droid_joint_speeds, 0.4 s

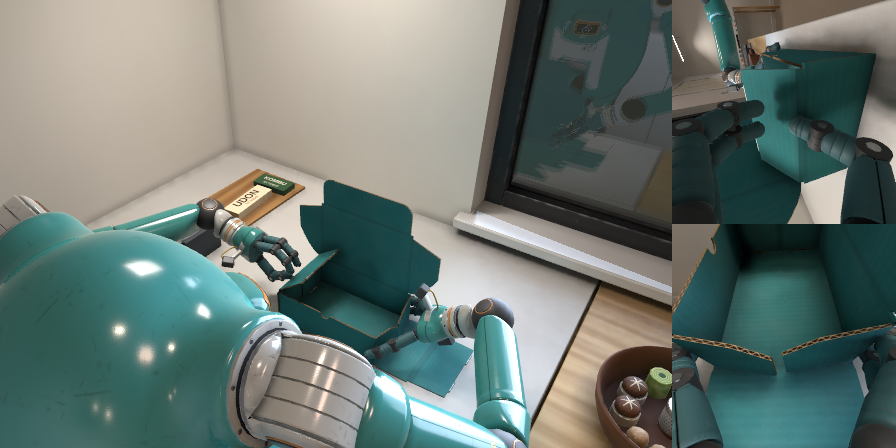R joints 39 37 -25 78 99 -71 16, 486 -109 31, 1 83 -55, 100 -2 -1, 126, tips 0 -88 137, 12 83 141, -12 79 143. L joints 35 44 -26 84 120 -67 -91, 460 116 93, 0 -95 -30, 14 30 -94, 22, tips 0 13 133, 12 -26 139, -12 -26 139. Torso joints 475. Base. Camera -271 -451 847, 70 44 -56, 53 -85 1

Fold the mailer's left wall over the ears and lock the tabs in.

[0.00, 0.00, 0.00, 0.00, 0.00, 0.00, 0.00, 0.00, 0.000, 0.005, 0.003, 0.000, -0.006, 0.001, 0.000, -0.013, 0.005, 0.04, 0.05, -0.06, 0.05, -0.11, 0.04, 0.09, 0.81, 0.000, -0.008, -0.009, 0.000, 0.022, -0.019, 0.000, 0.021, -0.019, 0.000, 0.000, 0.000, 0.000]
